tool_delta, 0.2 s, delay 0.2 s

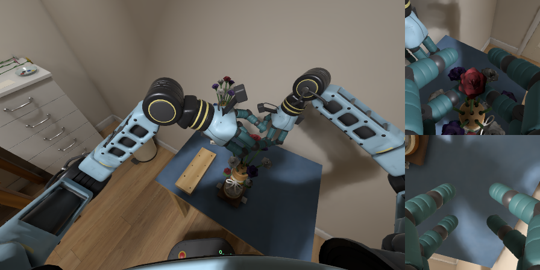R 238 428 341, -16 99 3, 21 0 98, 31, tips 18 -23 131, 19 24 131, -19 23 131, -19 -24 131. L 127 273 210, 88 47 -3, -3 -1 -100, 27, tips 19 22 132, 19 -22 131, -19 -8 128, -19 9 128. Base. Camera 649, 0 78 63, 100 0 0

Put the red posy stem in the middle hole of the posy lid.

R500500500500500500501i500500500m500500500r500501499 L483499508500500499499i500500500m500503499r500497499 B500500500
